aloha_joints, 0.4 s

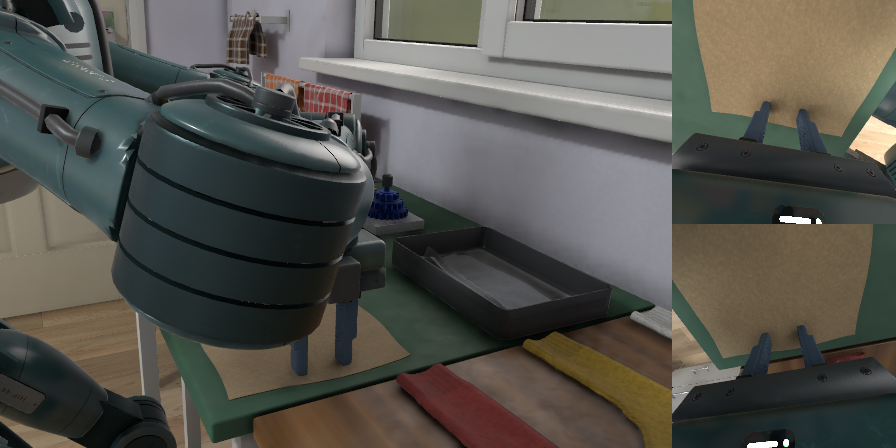R joints 69 66 -85 131 74 -86 -28, 326 -244 13, 0 -2 -100, 100 7 0, 37. L joints 72 -2 -89 99 73 -94 13, 314 -99 13, 0 0 -100, -100 -7 0, 38. Torso joints 265. Base. Camera 130 -728 327, 37 87 -32, 92 -38 3
[1.264, -0.029, -1.557, 1.719, 1.268, -1.634, 0.231, 0.34, 1.206, 1.155, -1.475, 2.291, 1.297, -1.503, -0.497, 0.34, 0.265, 0.000, 0.000, 0.000]

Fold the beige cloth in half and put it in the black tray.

[1.259, -0.028, -1.563, 1.716, 1.262, -1.628, 0.228, 0.29, 1.201, 1.152, -1.479, 2.286, 1.290, -1.498, -0.498, 0.29, 0.265, 0.000, 0.000, 0.000]
